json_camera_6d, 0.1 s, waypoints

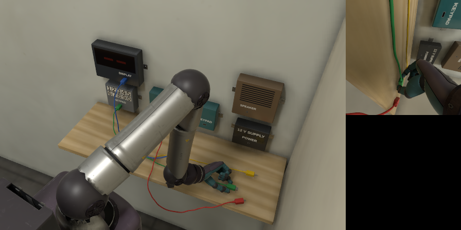R 197 252 1176, 76 63 17, 36 -63 69, 13, tips 15 27 124, 16 67 126, 6 44 74, -10 40 66, -21 39 60. Base. Camera 990, 1 -74 -67
{"arm": {"position": [0.197, 0.252, 1.176], "rotation": [-0.542, 0.459, 0.703, 0.361, -0.628, 0.689], "gripper": 0.013, "thumb": [0.015, 0.027, 0.124], "index": [0.016, 0.067, 0.126], "middle": [0.006, 0.044, 0.074], "ring": [-0.010, 0.040, 0.066], "little": [-0.021, 0.039, 0.060]}, "base": [0.000, 0.000, 0.000]}

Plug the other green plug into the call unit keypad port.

{"arm": {"position": [0.197, 0.253, 1.176], "rotation": [-0.543, 0.461, 0.702, 0.355, -0.632, 0.689], "gripper": 0.000, "thumb": [0.015, 0.034, 0.125], "index": [0.016, 0.056, 0.125], "middle": [0.006, 0.043, 0.074], "ring": [-0.010, 0.041, 0.065], "little": [-0.021, 0.039, 0.060]}, "base": [0.000, 0.000, 0.000]}
